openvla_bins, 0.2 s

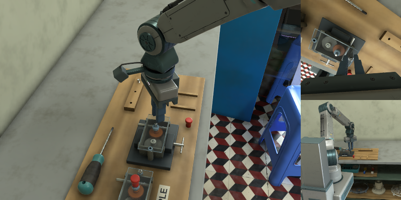R 20 35 779, 1 75 66, -37 -62 70, 15. Camera 1438, -1 -74 -67

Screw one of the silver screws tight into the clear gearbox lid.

128 127 128 127 68 74 34
